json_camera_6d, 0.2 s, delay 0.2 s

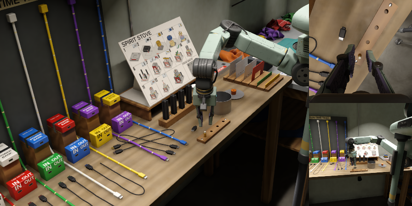R 200 66 1413, 12 77 63, 98 2 -21, 24. Base. Camera 1703, -8 -87 -49
{"arm": {"position": [0.200, 0.066, 1.413], "rotation": [0.174, -0.644, 0.745, 0.978, 0.024, -0.208], "gripper": 0.024}, "base": [0.000, 0.000, 0.000]}

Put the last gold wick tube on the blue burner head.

{"arm": {"position": [0.197, 0.079, 1.408], "rotation": [0.173, -0.638, 0.750, 0.979, 0.028, -0.202], "gripper": 0.024}, "base": [0.000, 0.000, 0.000]}
